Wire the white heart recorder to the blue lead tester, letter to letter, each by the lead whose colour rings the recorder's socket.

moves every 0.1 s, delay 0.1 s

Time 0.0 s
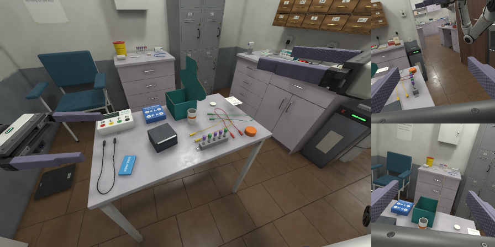C541 R557521338446507584584495554128e614588267 L443560311599507515514505401128e385582231

hold
B504500505
B513500516
B524501532
R498501503 L498502502 B536502547
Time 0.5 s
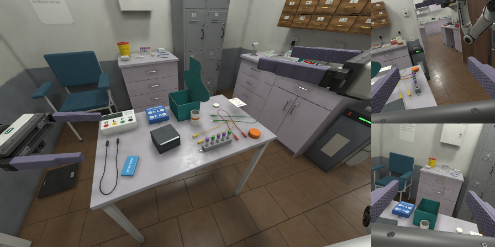C540 R557521338446507584584495554128e614588265 L443560311599507515515505401128e385582232

R497501502 B545502558
L498501501 B550502564
L499500500 B552503567
B551504567
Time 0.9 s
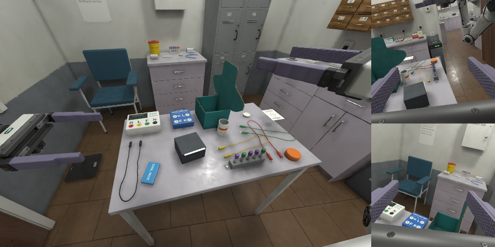C541 R557521338446507584584495554128e616587261 L442560311599507515515505401128e386582231

R499499500 B547503562
B539502552
B530501540
L502499499 B519501526
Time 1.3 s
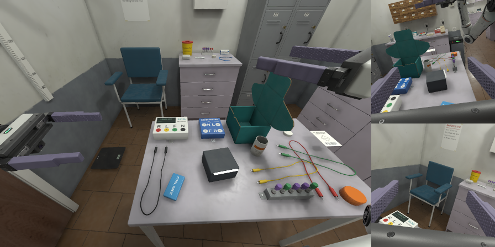C541 R557521338446507584584495554128e615587263 L442560311599507515515505401128e385582231

R501499498 B508500510
R503499497 L502499499
R503500497
hold
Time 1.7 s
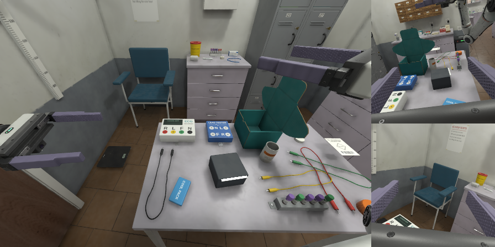C541 R557521338446507584584495554128e614587267 L443560311599507515514505401128e385582231

hold
hold
hold
L502503502501500504500
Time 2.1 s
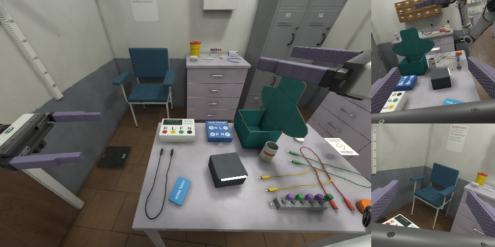C541 R557521338446507584584495554128e614588267 L443560311599507515514505401128e385582231

L503508504502500508500
L506515507506499515500
L509521511510499522500
L512527515514501526500
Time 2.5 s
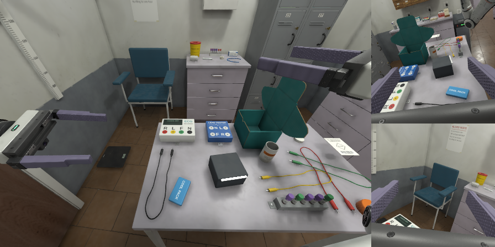C541 R557521338446507584584495554128e614588267 L445565314596523517514514402128e384580233

L514531518518503527469
L515532520522505526500
L515532521524508526460
L516532521523510526460
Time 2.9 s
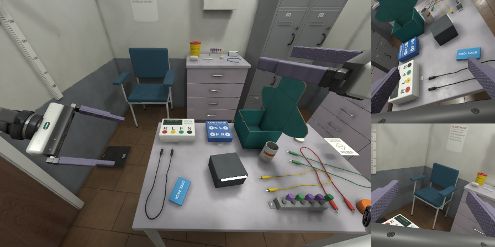C541 R557521338446507584584495554128e614588267 L451579322581553523496545411120e384576239

L515530522523511526460
L514530522523513526460
L514530522521514526460
L514530522520515527476
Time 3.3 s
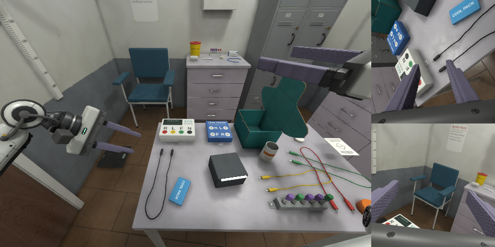C541 R557521338446507584584495554128e614588267 L458593332561573532458564436039e389576247

L514529522519516527500
L513529522517516528500
L513528523516516528500
L514528523514517529500
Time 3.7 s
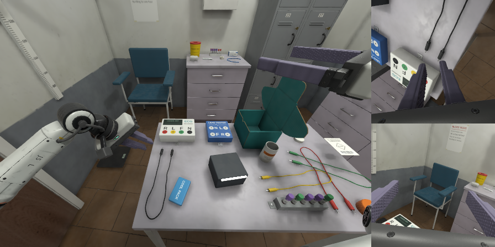C541 R557521338446507584584495554128e614588267 L465606342537583542420551469026e395574256

L513528523512517530500
L511527520510516528500
L507526515508514524500
L503520509505510517500e516503508
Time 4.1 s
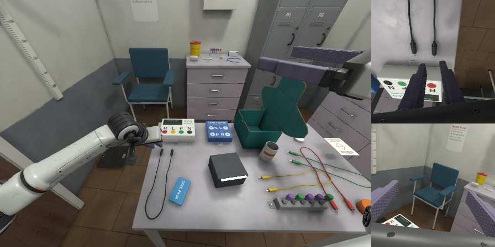C541 R557521338446507584584495554128e614588267 L470618351511586550401514499026e406572266

L501513504503506510500
L500507500502503505500
L500503500
hold
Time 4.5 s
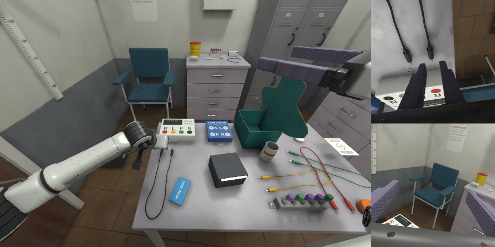C541 R557521338446507584584495554128e614588267 L471623353503584554400499508026e411573269

hold
L501505502
L501512505
L502522507499501500500
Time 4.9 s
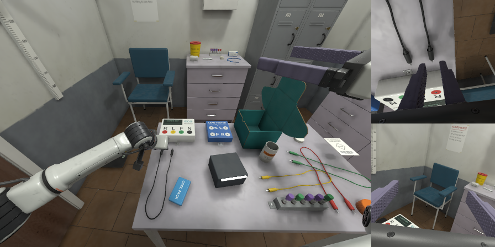C541 R557521338446507584584495554128e614588267 L471625353503585553400500507026e411573269

L502527507
L501522504
L500514501
L500507499
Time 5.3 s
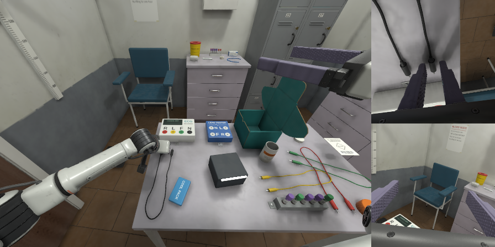C541 R557521338446507584584495554128e614588267 L471635356504585553400499508026e414576268

hold
hold
L500501500500500500475
hold
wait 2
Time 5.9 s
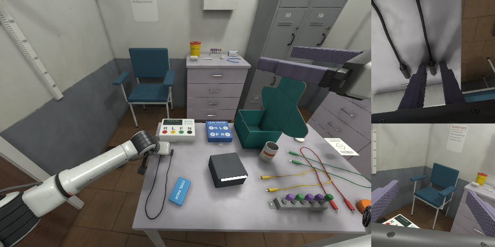C541 R557521338446507584584495554128e614588267 L471636356504585553400500508025e414577268

hold
hold
hold
hold
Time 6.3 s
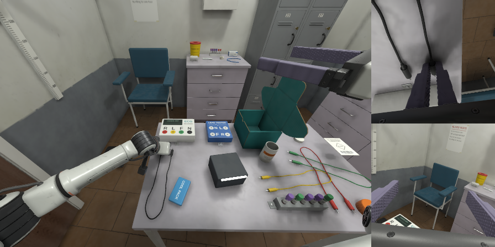C541 R557521338446507584584495554128e614588267 L472636356504585553400500508012e414577268

L500494501500497497500
L501486501500493493500
L507477503501487487500
L512473504501481481500
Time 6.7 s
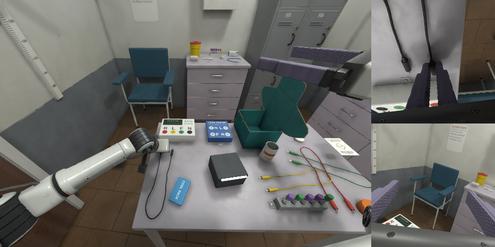C541 R557521338446507584584495554128e614588267 L472632356506584553400507500012e414576268

L517476506500476476500e507511496
L520481507500474473500e512516495
L521484509499473472500e514516495
L521485510498473471500e517515496
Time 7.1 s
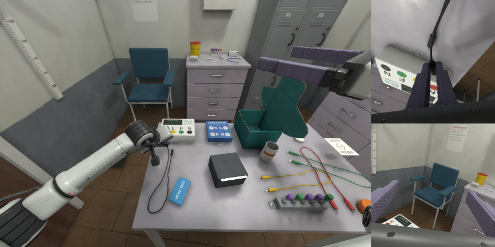C541 R557521338446507584584495554128e614588267 L480622359517580558417543465012e416580266

L520486510496474471500e518514497
L518485511494475471500e519512498
L517486512493475470500
L516488513493476470500
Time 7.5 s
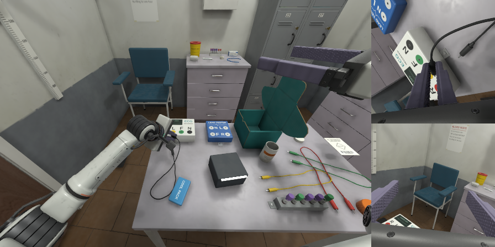C541 R557521338446507584584495554128e614587267 L488615363528574560463567435012e424586265

L516490514493477470500
L516491515492477470500
L518491515491478469500
L519490515490479469500
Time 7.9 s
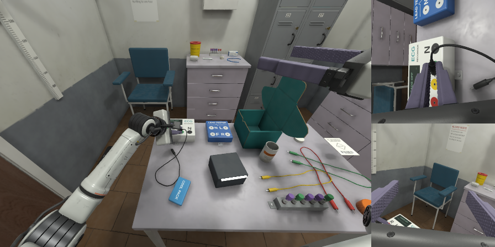C541 R557521338446507584584495554128e614587267 L496611370540566563521561423012e434590264

L519490516488480469500e515496504
L518492516487481469500e508493507
L515500513487483471500e506496504
L512509510488486475500e506500500
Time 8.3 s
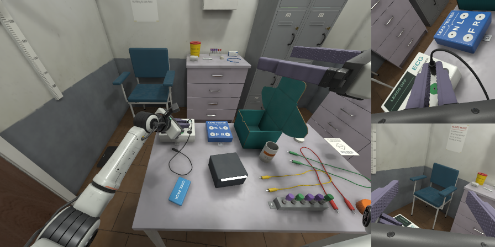C541 R557521338446507584584495554128e614588267 L504607377550557565565525428012e441589266

L507513506492490483500e506503498
L503514502495494490500
L501509500
hold
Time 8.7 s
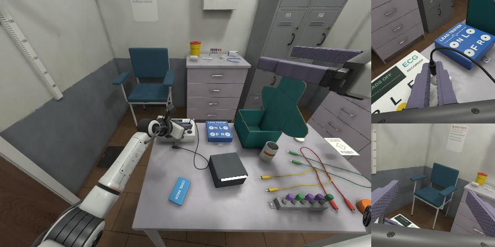C541 R557521338446507584584495554128e614587267 L507613379554553565577500436012e444590266

hold
hold
hold
hold
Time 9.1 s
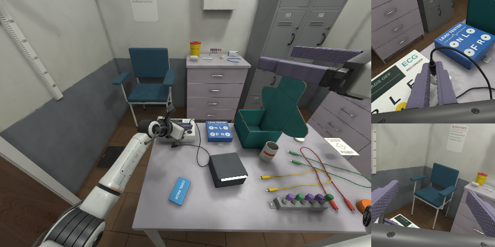C541 R557521338446507584584495554128e614587267 L507613379554553565577500436012e444590265

L499503500
L499506500
L500507500
L500506500
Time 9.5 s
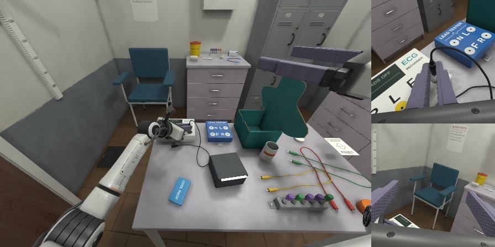C541 R557521338446507584584495554128e614587267 L507615379554553565577501436012e444590265

L501506500
L500507500
hold
L499503500
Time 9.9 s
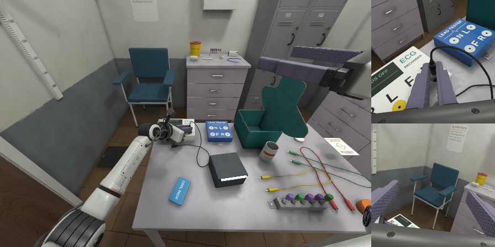C541 R557521338446507584584495554128e614588267 L507617379554552566577500436012e444591265

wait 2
L499506500
L500510501498500501500
L499513501
L499514500498500502500
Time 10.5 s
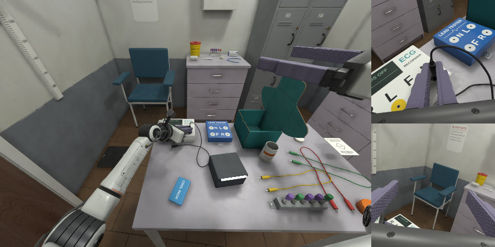C541 R557521338446507584584495554128e614588267 L507618379554553565577500436012e445591265

L499517500497499503500
L499520500
hold
L499516500
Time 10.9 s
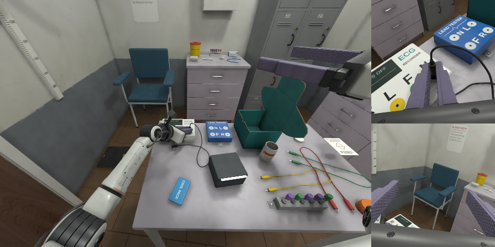C540 R557521338446507584584494554128e614588267 L507620380554554565577501436012e445590266

hold
hold
L499510500498500501500
L499504500499500500500
L499501500499500500500
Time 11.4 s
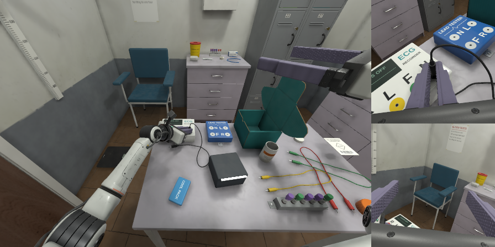C541 R557521338446507584584495554128e614588267 L507620379554553566577500436012e445591265

L500499501500500500513
hold
hold
hold
hold
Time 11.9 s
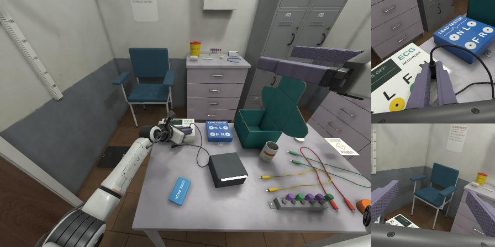C541 R557521338446507584584495554128e614587267 L507619379554553565577500436017e444591265

L500499500
hold
hold
hold
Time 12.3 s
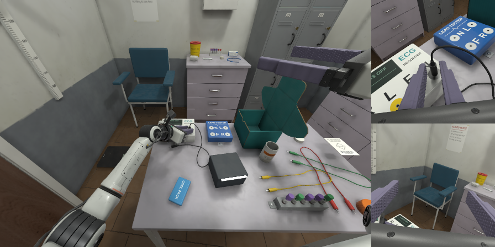C541 R557521338446507584584495554128e614587267 L507619379554553566577500436025e444591265

R497505501496500500500 L496496496499500500500
R494512503491500500500 L491490490
R487521506483501501500 L481482482498500501500
R481531508474502504495 L471477476496501502500e477508490
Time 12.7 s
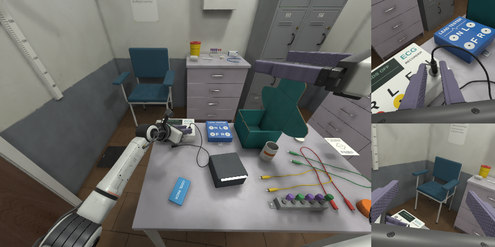C541 R555525339446515583584501554128e615585267 L504616376554554565577500436025e442592263

R477537509469505509500 L460479473494501503500e472505490
R474540511468508514466 L452484471492500505518e467501492
R471541512468511518500 L447489472491500507500e465496494
R470541513469513520460 L444491474491501507540e466492495
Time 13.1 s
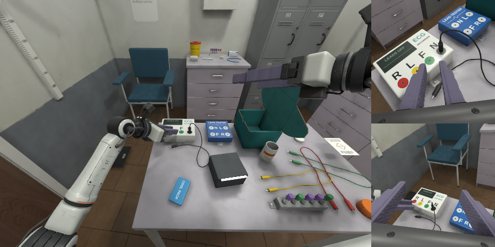C541 R544542344448544574585537537094e624570271 L485607364550563560577499436025e430595259

R469542514470515521500e485500524 L443493474491501508540e466490495
R467543515470517521460e472517530 L444494475491501508540e467488495
R465543515470518520464 L448493477492500507523e471488496
R465542514470519519484 L453492479493500506500e475488496
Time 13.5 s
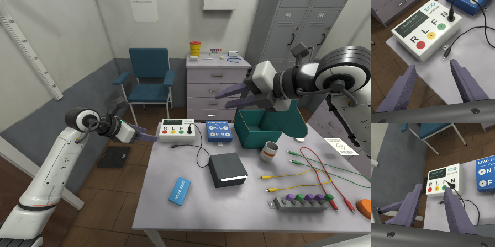C541 R532559349449558563574568498041e618569282 L463605354543574552577500436065e415591256

R466539513470521518500 L466494484495501505500
R467537513470522516500 L480496490497501503500
R469537512471523515500 L491498496
R470539511471524514500
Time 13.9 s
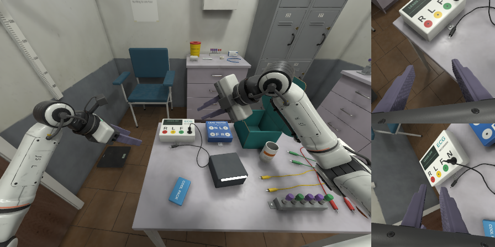C541 R515579356449572547540569439025e600578293 L448602347538581546577500436071e406587254

R470543511471524512500 L500500500
R470548512472525511500
R472551511473525509500
R474552510474523507500
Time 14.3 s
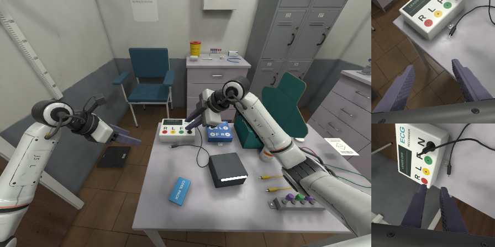C541 R502599361450580532500537407025e582586296 L447602347538581545577500436071e406587254

R478549509477521505500
R483545507481518504500
R490533505488512502500
R496521502494507501500
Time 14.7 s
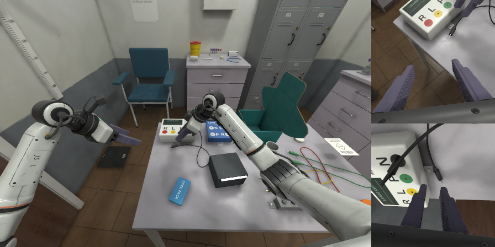C541 R493620365451585518470503405025e568590296 L447602347538581545577500436071e406587254

R499509501
R501503500499501500500
hold
hold
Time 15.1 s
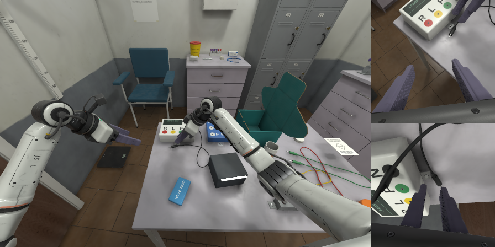C541 R492624365452586517466499406025e566591296 L447602347538581545577500436071e406587254

R499506501501499500500
R498513502
R498522502500499500500
R499526501500499500500
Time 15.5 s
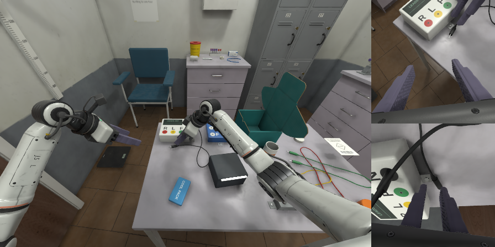C541 R491628366451586517467500406025e566591295 L447602347538581545577500436071e406587254

R499520499
R498511496
R497505493
R495502491
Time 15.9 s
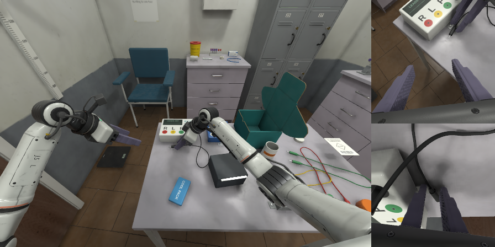C541 R491636364451586517468500405025e566593293 L447602347538581545577500436071e406587254

R494500490
R493500490
R493500492
R494500494
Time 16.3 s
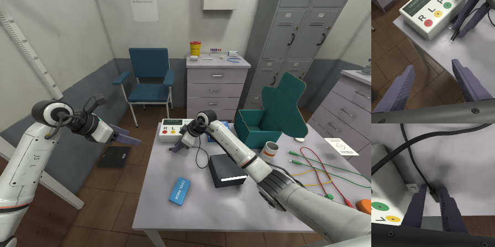C541 R488636360451586517468500405025e566595291 L447602347538581545577500436071e406587254

R496500497
hold
hold
hold
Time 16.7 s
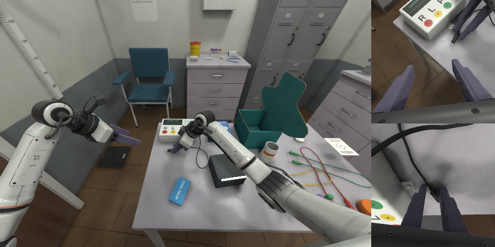C541 R487636359451586517468500405025e565596291 L447602347538581545577500436071e406587254

R500501500
R500502500500500500475
hold
hold
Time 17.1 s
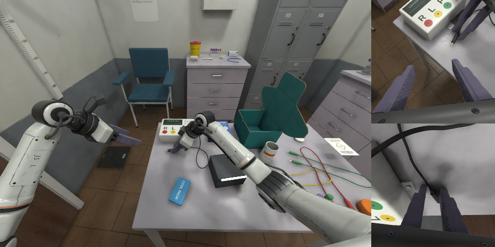C541 R487636359451586517468500405025e565596291 L447602347538581545577500436071e406587254

hold
hold
hold
hold
hold
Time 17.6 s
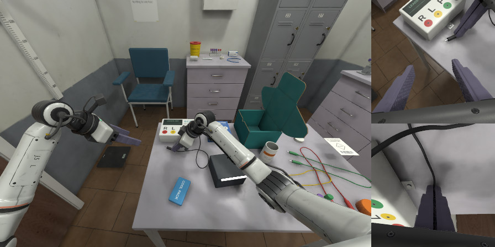C541 R487636359451586517468500405002e565596291 L447602347538581546577500436071e406587254

R500502500499500500526
R500500500
R500499500
R499496500
R495492502
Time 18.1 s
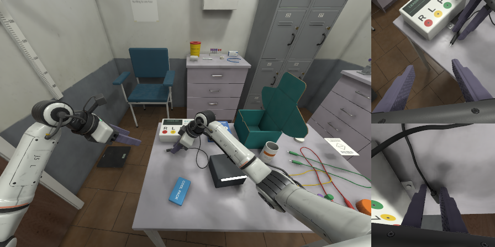C541 R487636359451586516468499405028e565596291 L447602347538581545577500436071e406587254

R492490503
R494493502
hold
hold
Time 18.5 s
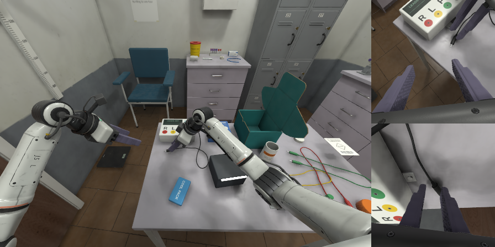C541 R484632360451586516468499405028e563594293 L447602347538581545577500436071e406587254

hold
R500500499500495499500
R499500499500489499500
R498500499500483499500
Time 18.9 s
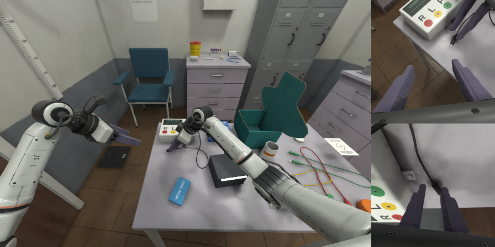C541 R484632360451586515471500404028e563593293 L447602347538581545577500436071e406587254

R496499498500478500500
R496501498500477500500
R498505498500480501500
R499510498500488501500
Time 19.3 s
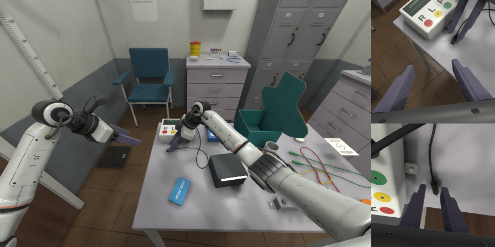C541 R483633359449586497505500400028e560587299 L447602347538581545577500436071e406587254

R499512499500495501472
R500508500
hold
R500501500
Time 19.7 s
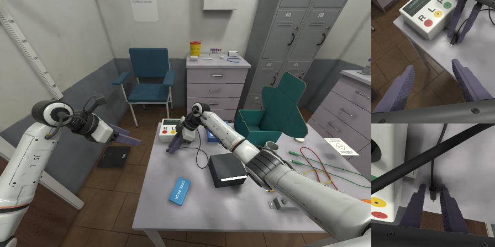C541 R482636359448585493513500401028e557585301 L447602347538581545577500436071e406587254

hold
hold
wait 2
R500501500500500499510
R500501500500500499507
